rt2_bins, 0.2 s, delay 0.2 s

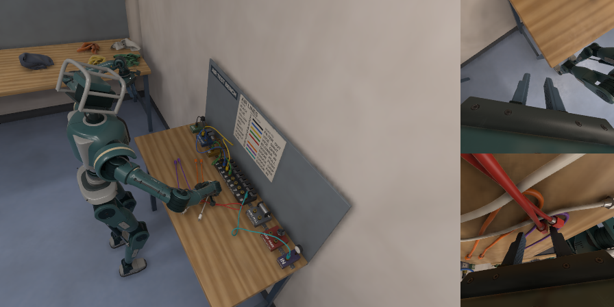R 404 -270 24, -32 58 -75, -88 -47 1, 45. L 312 416 283, 19 -22 -96, -73 -68 1, 27. Base. Camera -53 -1132 1344, 44 56 -70, 85 -51 13

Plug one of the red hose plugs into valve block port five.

0 132 125 128 128 128 128 177 128 128 128 128 128 128 192 128 128 128
